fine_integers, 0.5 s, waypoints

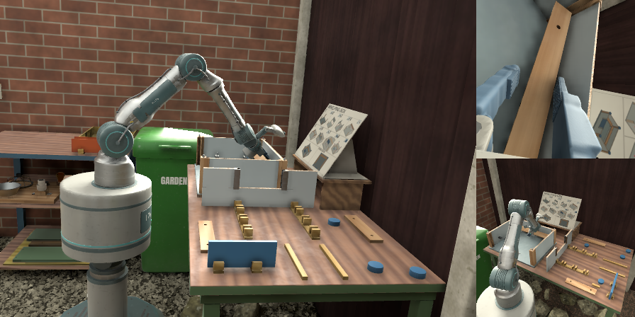R 633 424 880, 45 70 -56, 70 11 70, 61. Base. Camera 542 -1471 1312, -2 97 -23, 100 4 7
63296,42435,87950,14850,23414,14681,6073,0,0,0

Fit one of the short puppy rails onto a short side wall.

62450,42254,88366,14852,23404,14690,6073,4,-10,-1
